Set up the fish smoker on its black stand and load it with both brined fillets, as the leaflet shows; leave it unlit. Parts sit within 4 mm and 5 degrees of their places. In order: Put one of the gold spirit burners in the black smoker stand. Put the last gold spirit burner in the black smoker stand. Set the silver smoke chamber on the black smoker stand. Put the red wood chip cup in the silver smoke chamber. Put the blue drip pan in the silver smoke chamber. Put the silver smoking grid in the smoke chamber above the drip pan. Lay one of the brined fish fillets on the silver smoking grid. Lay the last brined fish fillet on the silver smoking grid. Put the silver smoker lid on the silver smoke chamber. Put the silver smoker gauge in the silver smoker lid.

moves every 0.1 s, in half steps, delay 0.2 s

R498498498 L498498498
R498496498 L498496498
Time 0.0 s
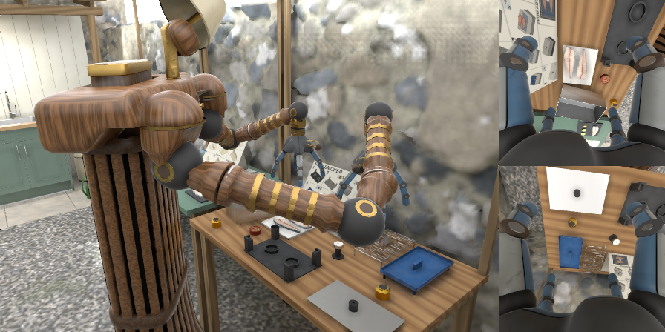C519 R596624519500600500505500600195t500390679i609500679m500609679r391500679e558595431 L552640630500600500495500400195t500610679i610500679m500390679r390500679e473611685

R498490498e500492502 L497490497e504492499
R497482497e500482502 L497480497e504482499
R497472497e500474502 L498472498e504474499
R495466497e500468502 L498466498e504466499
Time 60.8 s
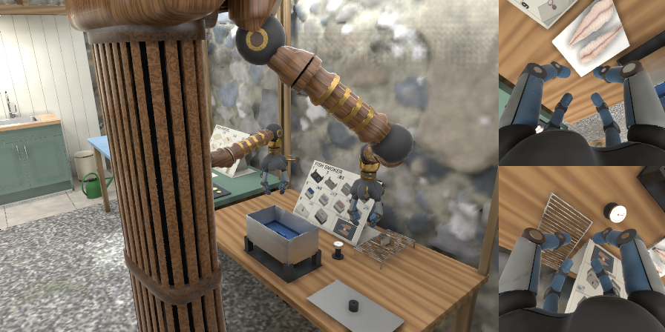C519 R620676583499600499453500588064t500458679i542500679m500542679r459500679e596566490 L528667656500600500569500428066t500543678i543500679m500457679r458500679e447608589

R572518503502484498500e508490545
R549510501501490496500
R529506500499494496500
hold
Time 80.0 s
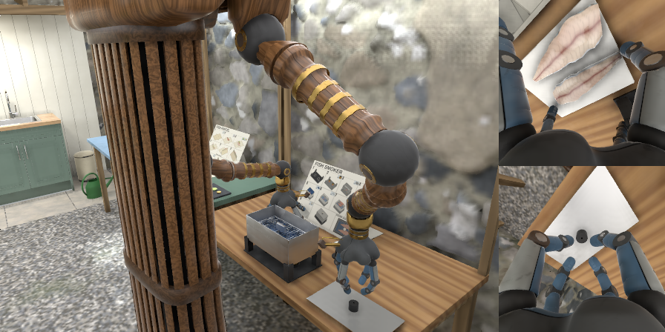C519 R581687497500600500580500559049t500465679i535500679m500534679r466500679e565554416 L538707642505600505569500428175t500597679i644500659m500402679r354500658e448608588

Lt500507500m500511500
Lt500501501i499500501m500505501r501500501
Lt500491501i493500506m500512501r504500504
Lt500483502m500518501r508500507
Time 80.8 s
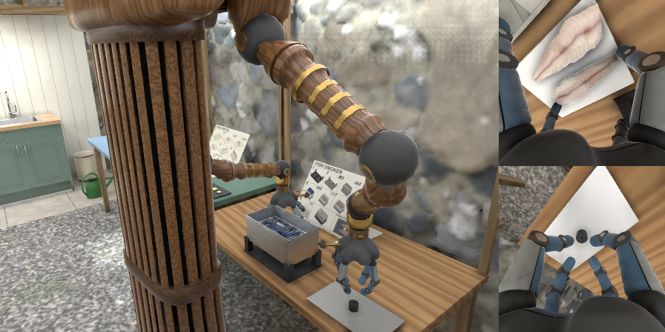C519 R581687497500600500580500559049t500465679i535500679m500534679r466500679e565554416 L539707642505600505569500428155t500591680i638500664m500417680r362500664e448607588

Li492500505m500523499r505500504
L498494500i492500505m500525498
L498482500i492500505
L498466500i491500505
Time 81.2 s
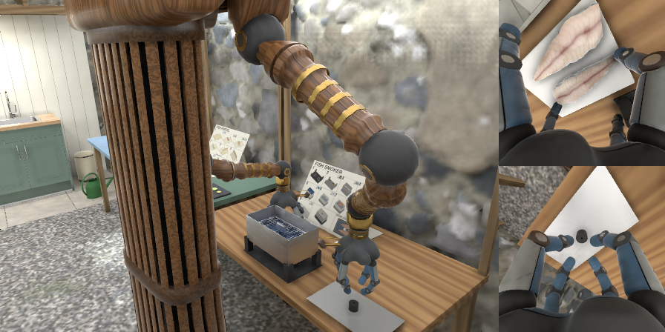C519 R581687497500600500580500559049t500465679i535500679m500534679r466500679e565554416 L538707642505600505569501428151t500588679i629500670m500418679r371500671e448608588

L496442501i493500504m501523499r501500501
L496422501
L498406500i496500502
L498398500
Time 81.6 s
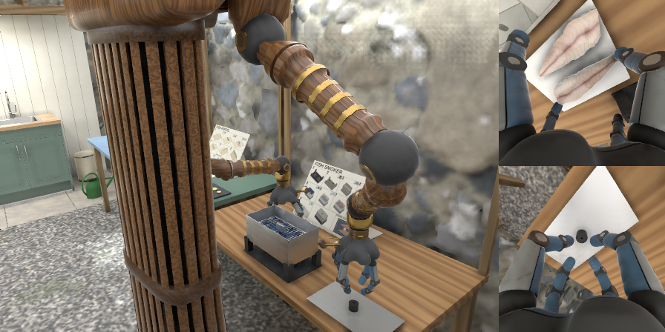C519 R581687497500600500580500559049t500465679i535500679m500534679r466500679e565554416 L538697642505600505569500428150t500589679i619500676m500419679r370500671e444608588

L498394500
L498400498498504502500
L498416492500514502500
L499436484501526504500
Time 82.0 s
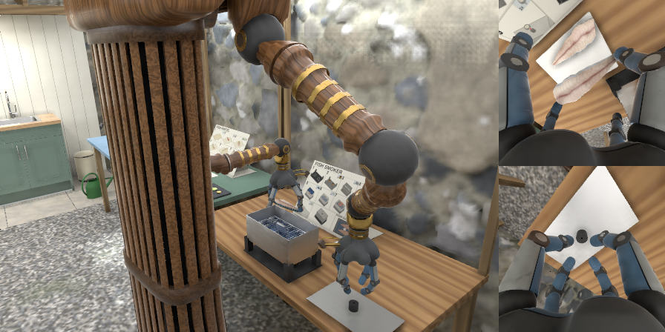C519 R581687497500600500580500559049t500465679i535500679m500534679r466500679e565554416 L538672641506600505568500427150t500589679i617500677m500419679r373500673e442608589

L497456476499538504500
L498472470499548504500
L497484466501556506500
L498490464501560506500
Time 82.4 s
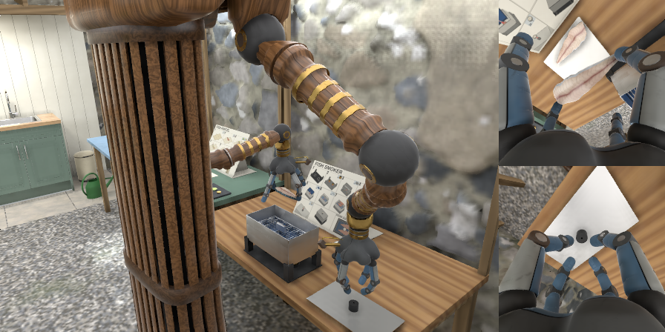C519 R581687497500600500580500559049t500465679i535500679m500534679r466500679e565554416 L538662636505600504545502411150t500589679i616500677m500420679r373500673e442608588

L498492464499560504500
L496492464499558504500
L496492464499558504500
L498494464498560502500
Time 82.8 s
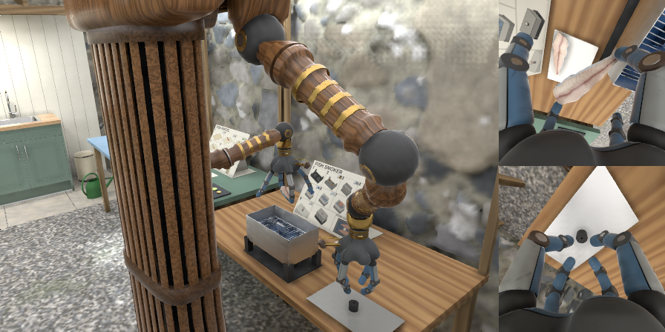C519 R581687497500600500580500559049t500465679i535500679m500534679r466500679e565554416 L538660629503600503506503400150t500589679i616500677m500420679r373500673e441609588

L498494464498560502500
L498494464498558502500
L498496464498558502500
L498496464498560502500
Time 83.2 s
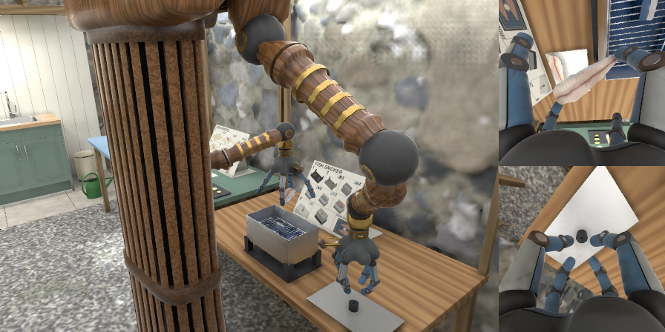C519 R581687497500600500580500559049t500465679i535500679m500534679r466500679e565554416 L538659621502600502460502408150t500589679i616500677m500420679r373500673e440609588

L496496464498560502500
L496496464498558502500
L496496464498558502500
L496494464497558503500
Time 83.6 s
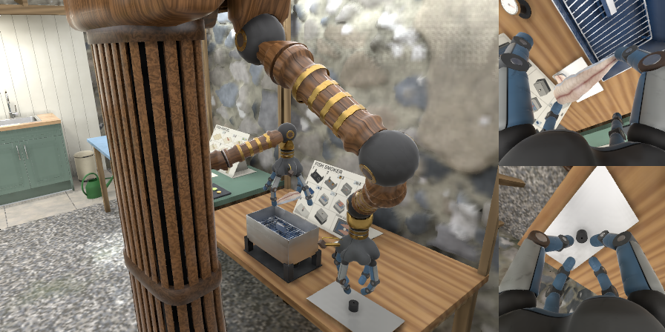C519 R581687497500600500580500559049t500465679i535500679m500534679r466500679e565554416 L538659613500600501423501436150t500589679i616500677m500420679r373500673e439609587

L498494464496558501500
L498496464496558501500
L496496462496558501500
L496496464496558501500
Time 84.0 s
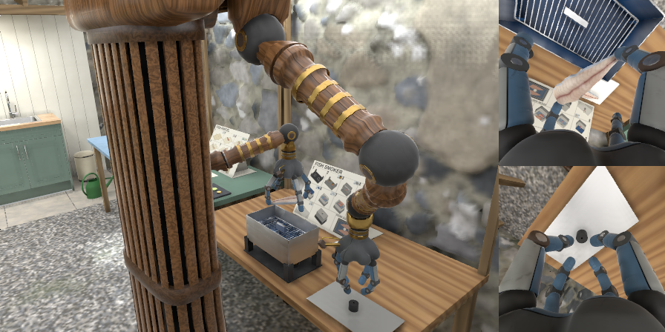C519 R581687497500600500580500559049t500465679i535500679m500534679r466500679e565554416 L538658603499600499401498483150t500589679i616500677m500420679r373500673e439609587

L496496464498560500500
L498496464498560500500
L498494464496558501500
L498496464494556499500
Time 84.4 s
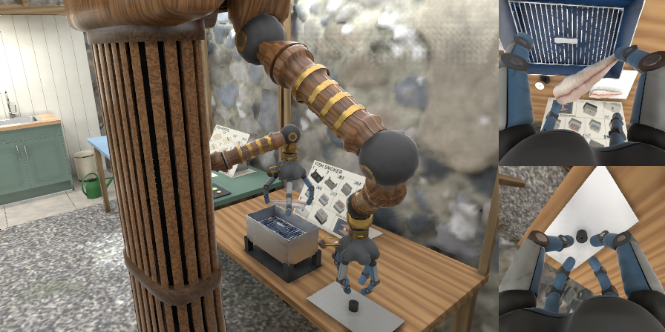C519 R581687497500600500580500559049t500465679i535500679m500534679r466500679e565554416 L538657595497600498404498529150t500589679i616500677m500420679r373500673e439609586

L497502468494554501500i499500500m499522499r498500498
L498510472491546504500
L499522478486534509500
L499534488483522514500e537496482
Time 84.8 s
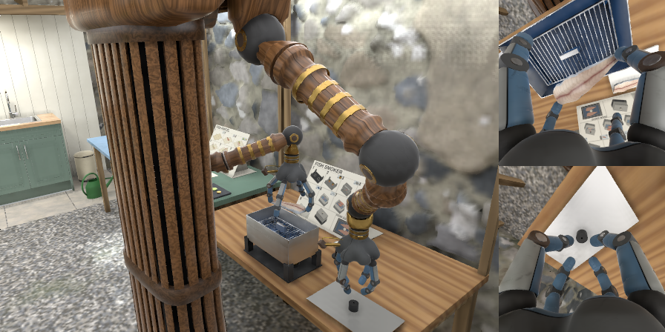C519 R581687497500600500580500559049t500465679i535500679m500534679r466500679e565554416 L538658588495600495422499562150t500589679i616500677m500420679r374500673e440609585

L500542498481510516500
L499544496481504518500
L498528498487500513500
L497512503493500506500
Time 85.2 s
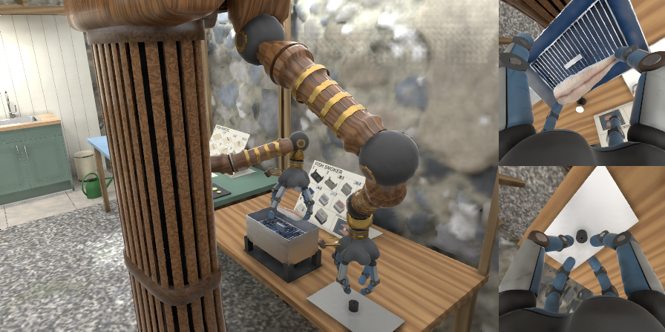C519 R581687497500600500580500559049t500465679i535500679m500534679r466500679e565554416 L538667585481596482432500573150t500589679i615500677m499420679r377500675e449607582

L497504503
hold
Lt500484501m502522499
hold
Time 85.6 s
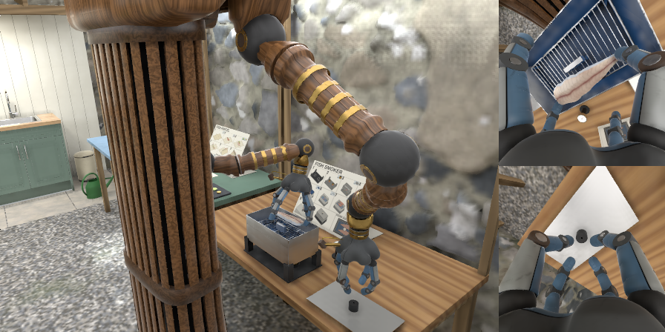C519 R581687497500600500580500559049t500465679i535500679m500534679r466500679e565554416 L538669586478595479432500573150t500589679i615500677m499420679r377500675e451607581

L498500498
L498504498
L498508498
L498514498
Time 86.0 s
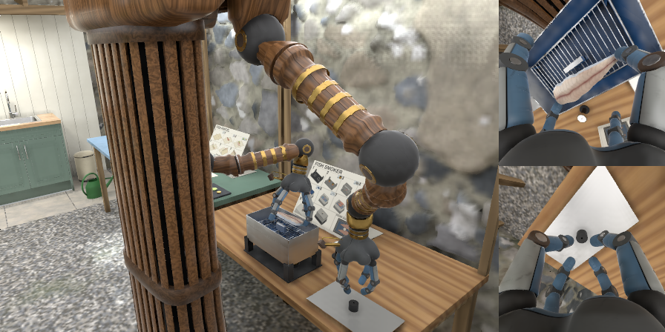C519 R581687497500600500580500559049t500465679i535500679m500534679r466500679e565554416 L538669585478595479432500573150t500589679i615500677m500420679r377500675e451607581

L498516498500502500500
L498518500
L498518500
L496518501
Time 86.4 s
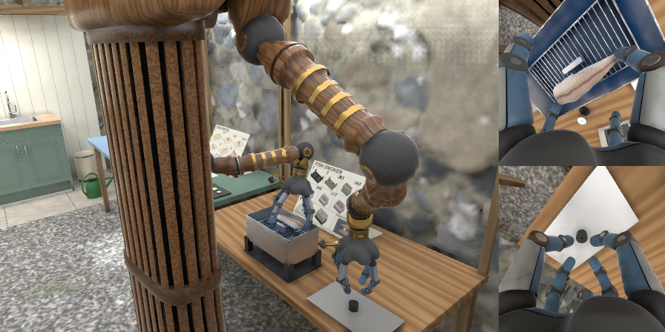C519 R581687497500600500580500559049t500465679i535500679m500534679r466500679e565554416 L538672585478595479432500574150t500589679i615500677m500420679r377500675e451607581

L496516501
L496514501
L498508500
Lm499522499
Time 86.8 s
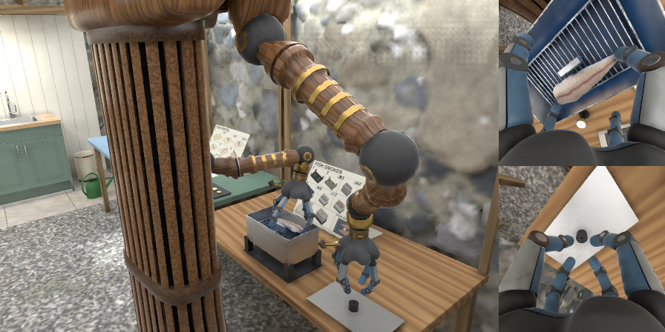C519 R581687497500600500580500559049t500465679i535500679m500534679r466500679e565554416 L538677585478595479433500574150t500589679i615500677m500420679r377500675e451607581

hold
hold
L498498500
hold
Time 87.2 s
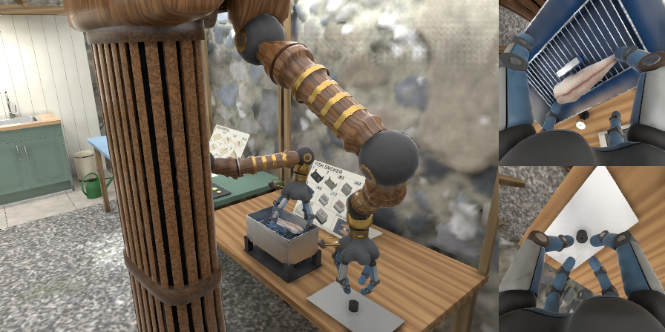C519 R580687497500600500580500559049t500465679i535500679m500534679r466500679e565554416 L538677585478595480432500574150t500589679i615500677m501420679r377500675e451607581

hold
hold
hold
hold
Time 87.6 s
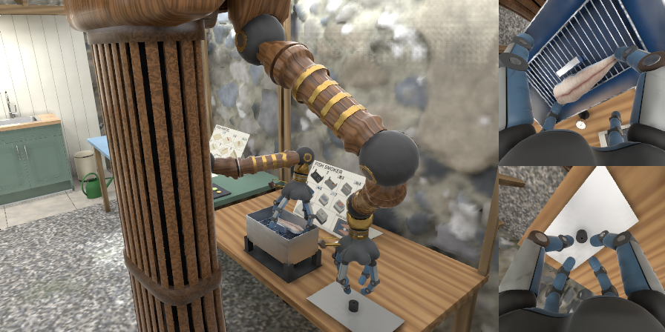C519 R581687497500600500580500559049t500465679i535500679m500534679r466500679e565554416 L539677585478595480432500574150t500589679i615500677m501420679r377500675e451607581

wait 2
Lt500487501m498518500r494500497
Lt500495500m499507500r498500499
Lt500501500m500499500r501500500
Lt500501500r503500502
Lt500501500m500499500
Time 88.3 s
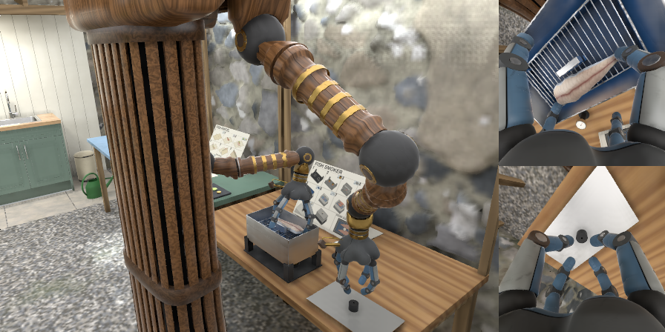C519 R581687497500600500580500559049t500465679i535500679m500534679r466500679e565554416 L539677585478595480433500574152t500590679i615500677m500418679r375500674e451607581

Lt500501500m500499500r503500502
Lt500506501i509500496m500493500r494500496
Lt500511501i519500490m500485500r491500494
Lt500511500i523500486m499484499r484500489
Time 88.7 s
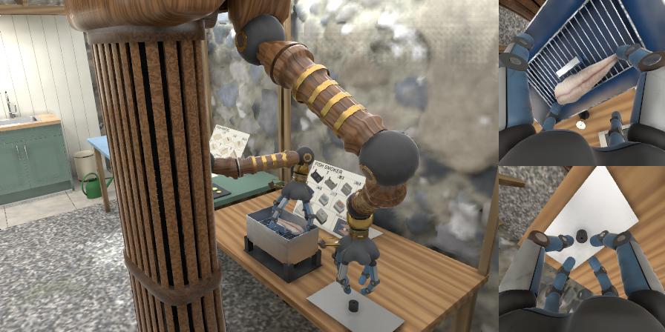C519 R581687497500600500580500559049t500465679i535500679m500534679r466500679e565554416 L539677585478595479433500574159t500594679i617500677m501415679r378500675e451607581

Lt500505499i520500486m499486499r487500491
Lt500499499m499492499r484500487
Lt500496499i508500493r490500492
Lt500496500m498498499r491500492
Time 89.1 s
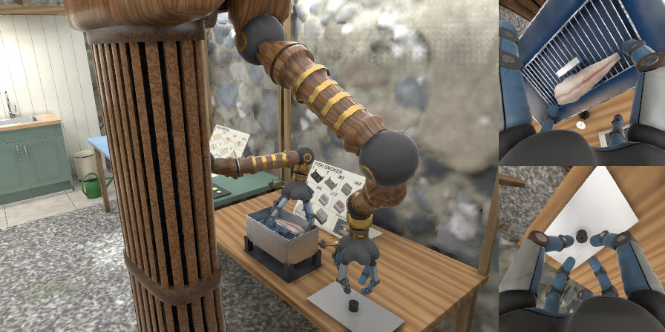C519 R581687497500600500580500559049t500465679i535500679m500534679r466500679e565554416 L539677585478595480433500574184t500603679i639500663m501400679r365500667e451607581

Lt500496500i503500497m498500500r491500492
Lt500496500m498502500r495500496
Lm498503500r495500496
Lm498503500
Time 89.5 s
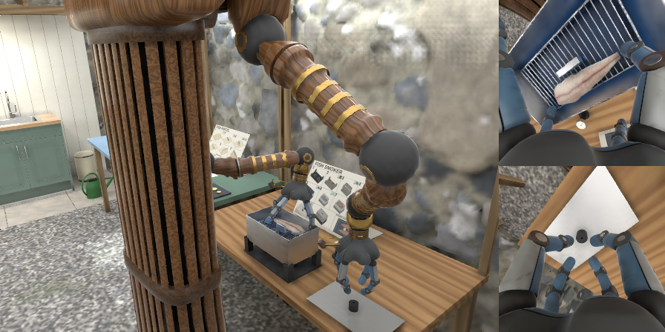C519 R581687497500600500580500559049t500465679i535500679m500534679r466500679e565554416 L539677585478595480433500574181t500598679i645500658m500398678r357500661e451607581

Lm498503500r499500499
Lm498503500r499500499
Lm499503500
hold
Lm499502500
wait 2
Lm499501501
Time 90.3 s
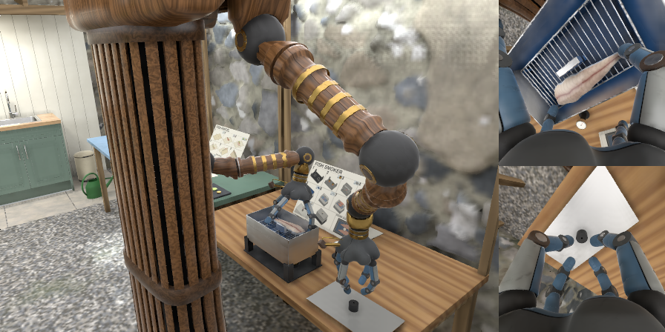C519 R581687497500600500580500559049t500465679i535500679m500534679r466500679e565554416 L539677585478595480433500574172t500596679i646500657m500404679r355500659e451607581

hold
L496492501m499500501
L496484501
L498470500502500498500
L498456498503500495500
L495444497510500490500m501500499
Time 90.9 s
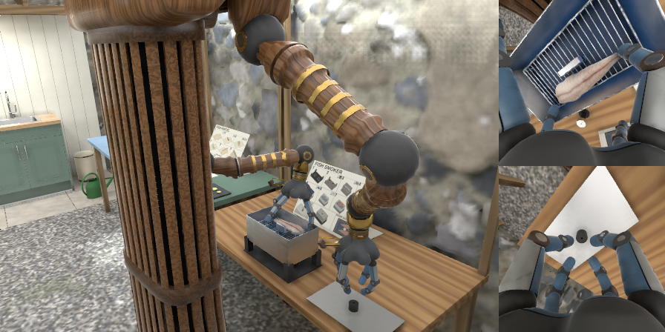C519 R581687497500600500580500559049t500465679i535500679m500534679r466500679e565554416 L539672585479596480433501574172t500596679i646500657m499404679r355500659e450607582

L495440497517500484500
L493444497520500479500
L493452497520500477500m500499500
L495466497517502482500
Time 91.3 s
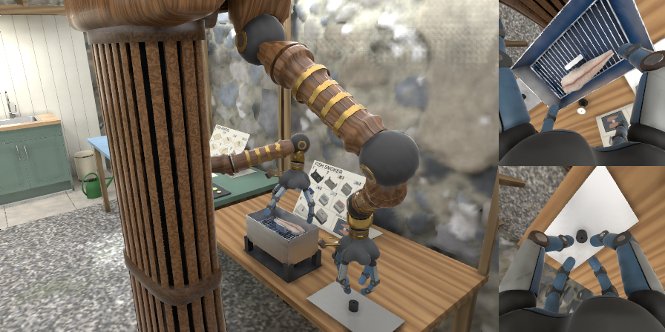C519 R581687497500600500580500559049t500465679i535500679m500534679r466500679e565554416 L539661585490599491432500574172t500596679i646500657m500405679r355500659e442609584

L496478499510500488500
L498490500505500495500
L498496500
hold
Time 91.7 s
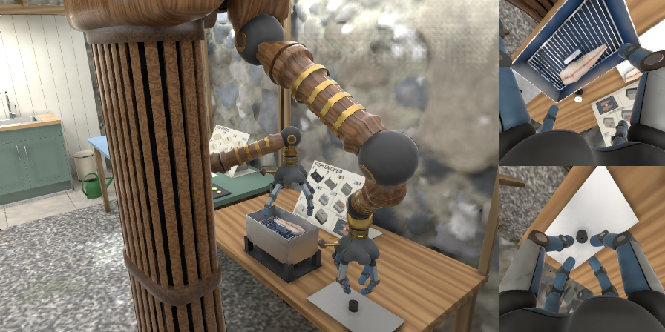C519 R581687497500600500580500559049t500465679i535500679m500534679r466500679e565554416 L539656585500600500433500574173t500596679i646500657m500404679r355500659e437609586

hold
hold
Lt500502501i496500504m500498501r502500502
Lt500506501i486500512m500494501r513500510
Lt500511500i473500517m500490500r526500516
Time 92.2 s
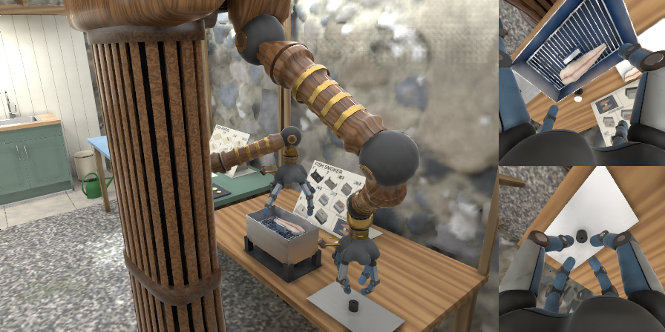C519 R581687497500600500580500559049t500465679i535500679m500534679r466500679e565554416 L538656585500600500433500574175t500597679i644500659m500402679r357500660e437609586

Lt500510500i468500518m500490500r530500517
Lt500508499m500493499r522500510
Li488500505r511500504
L498500498500500498500m500499500
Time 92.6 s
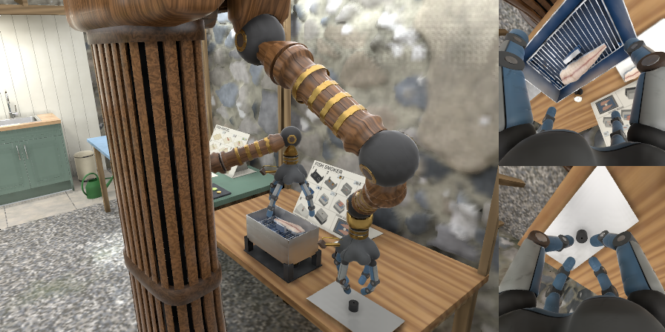C519 R581687497500600500580500559049t500465679i535500679m500534679r466500679e565554416 L539656585500600500433500574195t500609679i613500678m500391679r387500678e437609586

hold
L497498503t500496500i497500500m500503500r503500500
L499500513500504500500t500491500i491500500m500509500r509500500
L501502524500508500500t500488500i488500500m500512500r512500500
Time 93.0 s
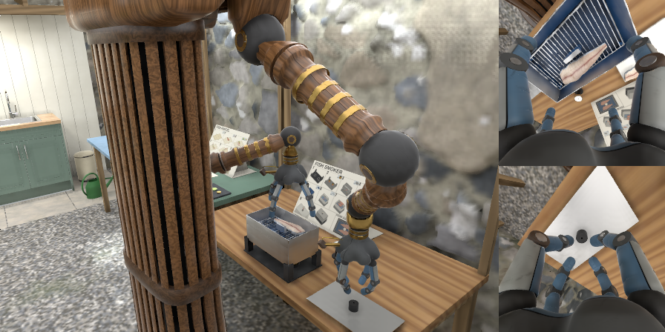C519 R581687497500600500580500559049t500465679i535500679m500534679r466500679e565554416 L539656585500600500433500574195t500608679i609500679m500392679r391500679e437609586

L505504544500514500500t500490500i488500500m500512500r511500500
L508506564500522500500t500492500i488500500m500512500r511500500
L512510581500528500500t500495500i488500500m500512500r511500500
L514512593502532500500t500495500i488500500m500512500r511500500
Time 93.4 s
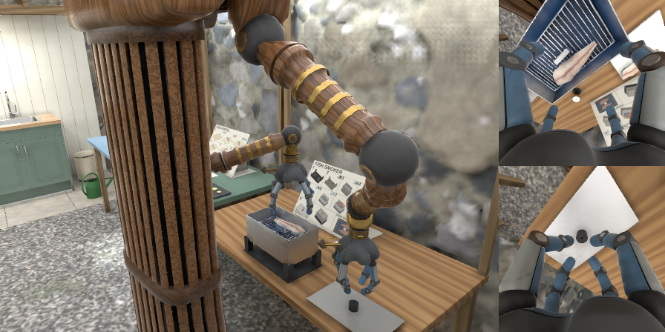C519 R581687497500600500580500559049t500465679i535500679m500534679r466500679e565554416 L541657597500600500444500583168t500595679i593500679m500408679r406500679e439609586

L515512599502534498500t500494500i488500500m500511500r511500500
L514514599502534498500t500493500i495500500m500505500r504500500
L512522594502532500500t500492500i495500500m500504500r504500500
L512534585502530500500t500491500i498500500r504500500
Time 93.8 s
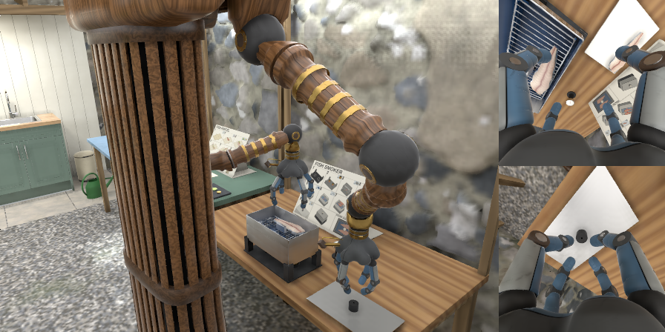C519 R581687497500600500580500559049t500465679i535500679m500534679r466500679e565554416 L545661619500600499468501595149t500587679i582500679m500418679r416500679e446608586

L510550576502526498500t500500501i493500500m500507500r506500500
L509564568503522497500t500502500i499500500m500501500r501500500e533492501
L507574562504520499500t500498500r501500500
L508578554504518499500t500493500i494500500m500506500r508500500
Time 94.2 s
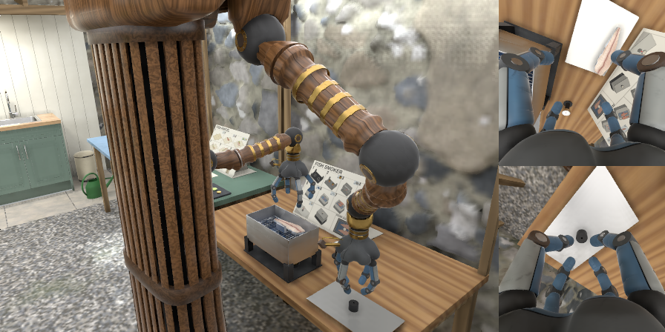C519 R581687497500600500580500559049t500465679i535500679m500534679r466500679e565554416 L547671633500600499485501599142t500585679i577500679m500423679r421500679e454606586

L507574550503516497500t500497500i501500500m500499500r501500500
L505564542502514498500t500499500i502500500m500498500r499500500
L502544530502510498500
L500528518503506497500
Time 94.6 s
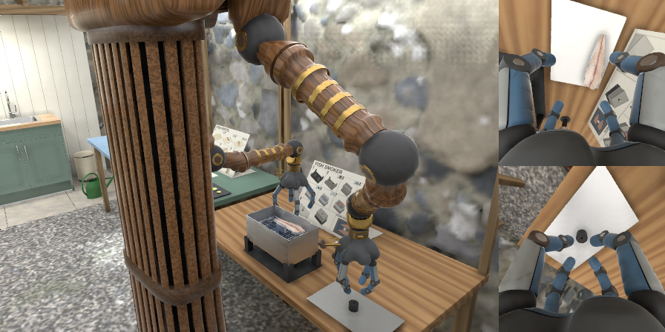C519 R581687497500600500580500559049t500465679i535500679m500534679r466500679e565554416 L549689645499600498499502600139t500580679i578500679m500422679r422500679e463604589

L500512508
hold
hold
L496500499
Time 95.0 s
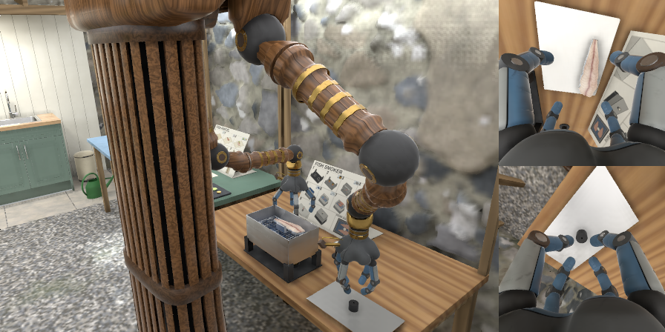C519 R580687497500600500580500559049t500465679i535500679m500534679r466500679e565553416 L550692647500600500501500600140t500580679i580500679m500420679r421500679e464603590

hold
hold
L498512500
L498528498
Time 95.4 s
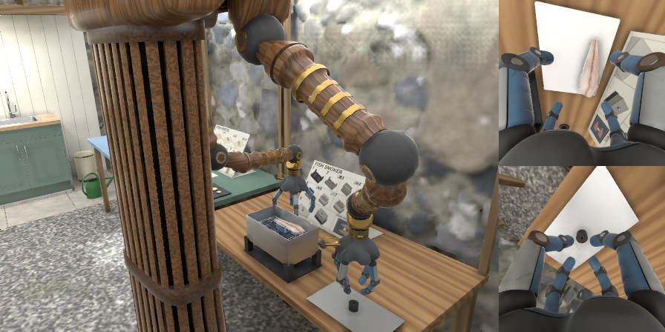C519 R581687497500600500580500559049t500465679i535500679m500534679r466500679e565554416 L550692647500600500501500600140t500580679i580500679m500420679r421500679e464604590

L498540498
L498546498
L498538498
L498528500500502500500
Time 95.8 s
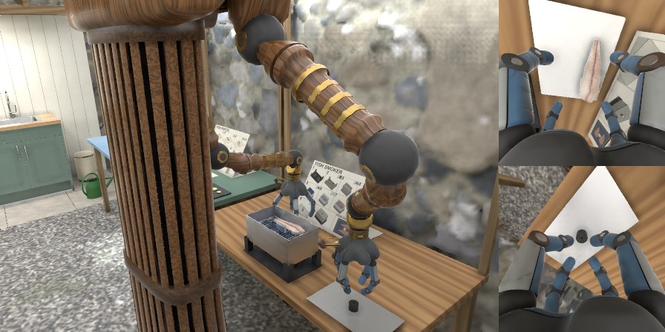C519 R581687497500600500580500559049t500465679i535500679m500534679r466500679e565554416 L550702647500600500501500600140t500580679i580500679m500420679r421500679e466603591

L494522501500504500500
L489518498502506500500
L481510496502516498500
L472504494500524498500
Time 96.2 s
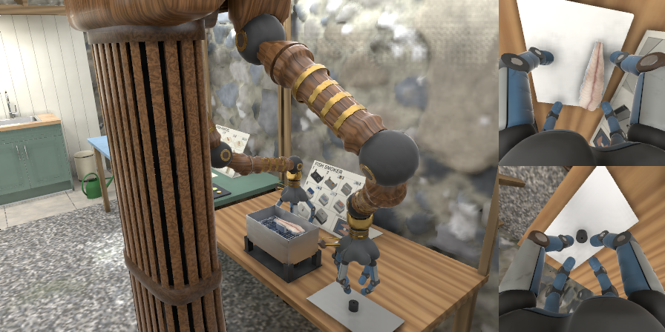C519 R581687497500600500580500559049t500465679i535500679m500534679r466500679e565554416 L549706647500600500504500600140t500580679i580500679m500420679r421500679e467602592

L468500495500528500500
L468500495500530500500
L468498495500530500500
L468500495500528500500
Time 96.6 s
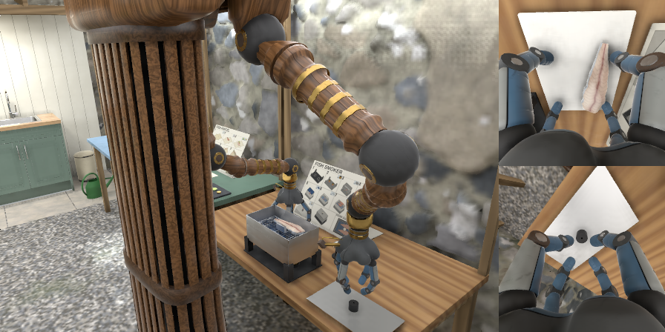C519 R580687497500600500580500559049t500465679i535500679m500534679r466500679e565553416 L543707645500600500525500597140t500580679i580500679m500420679r420500679e459605591

L467500499500530500500
L468500503500532500500
L468500505498532500500
L469498507498534500500
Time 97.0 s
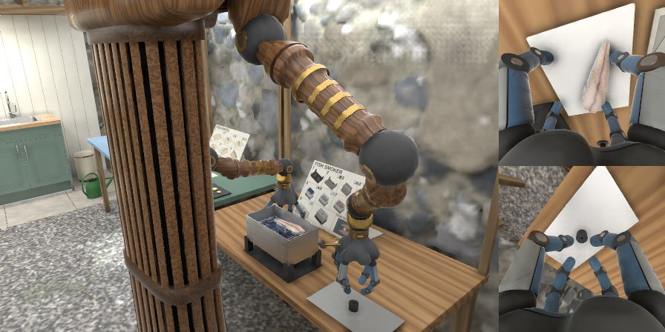C519 R581687497500600500580500559049t500465679i535500679m500534679r466500679e565554416 L536707645500600501547500588140t500580679i580500679m500420679r420500679e452607591

L467500509500532500500
L471498508500530498500
L479494505500522500500
L490488502500512500500
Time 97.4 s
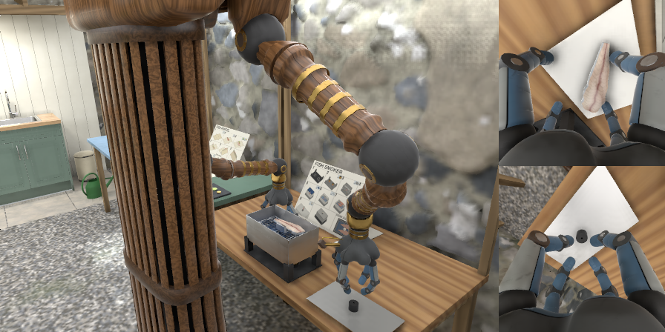C519 R581687497500600500580500559049t500465679i535500679m500534679r466500679e565554416 L530707647500600500568500573140t500580679i580500679m500420679r420500679e446608591

L498480500
L500472500
L500458500500500500500
L498446498
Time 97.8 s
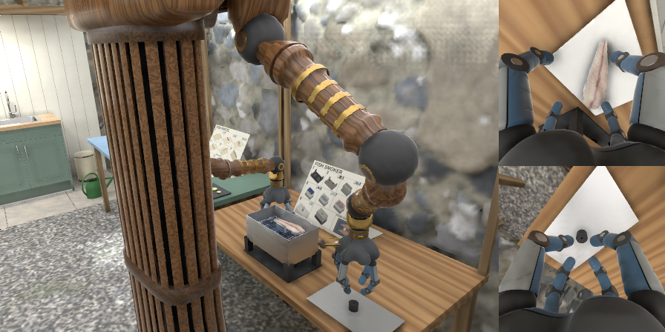C519 R581687497500600500580500559049t500465679i535500679m500534679r466500679e565554416 L529701647500600500572500570140t500580679i580500679m500420679r420500679e444608591

L498450498
L498464500
L498482502
L498494500
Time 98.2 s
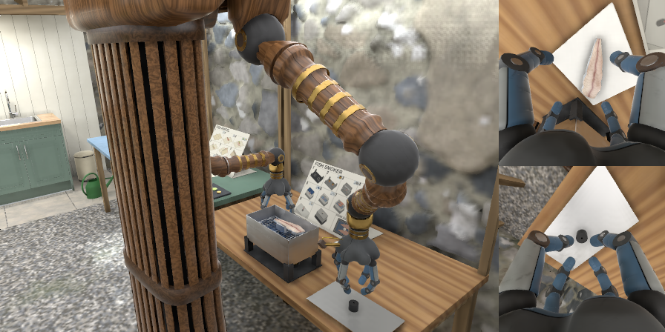C519 R580687497500600500580500559049t500465679i535500679m500534679r466500679e565554416 L529692647501600500572499570140t500580679i580500679m500420679r420500679e442608591

hold
hold
hold
Lt500504501i510500500m500495501r490500500
Lt500513502i529500498m500486502r474500498
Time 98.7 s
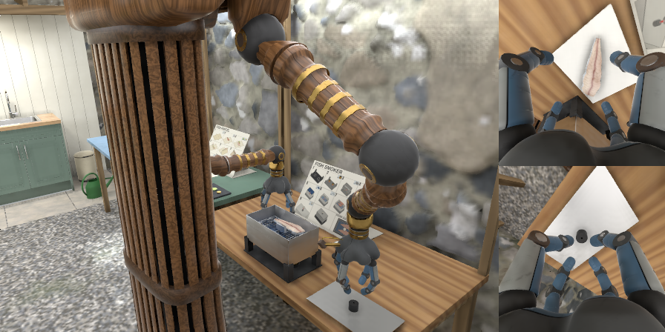C519 R581687497500600500580500559049t500465679i535500679m500534679r466500679e565554416 L530692647500600500572500570140t500580679i580500679m500420679r420500679e442608591

Lt500521501i547500491m500481501r452500491
Lt500525499i550500484m500481500r453500486
Lt500514499i537500483m500483498r466500485
Lt500508499i519500488m500488498r483500489
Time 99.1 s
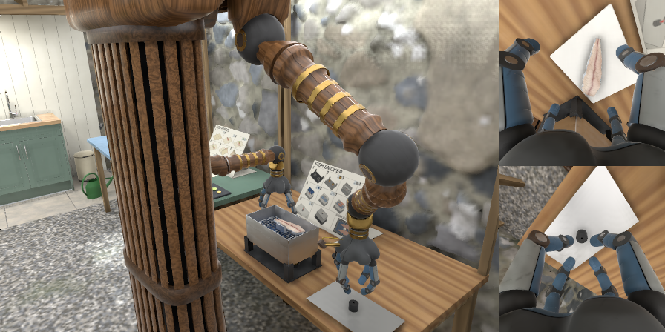C519 R581687497500600500580500559049t500465679i535500679m500534679r466500679e565554416 L529692647500600500572500570179t500601681i624500673m500402681r377500673e442608591

Lt500504499i510500491r487500490
Lt500504499
L496498501t500494499i504500496m500503500r494500495
L498486500500498500500t500493500m500505500
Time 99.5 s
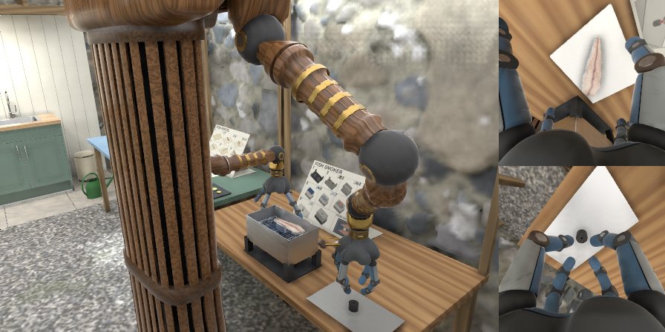C519 R581687497500600500580500559049t500465679i535500679m500534679r466500679e565554416 L530692647500600500572500570195t500610679i644500659m500391679r357500660e442608591

L500472500500494500500m500505500
L502448500500488500500t500497500m500505500
L504428499500480500500t500497500m500505500
L508414498500472500500
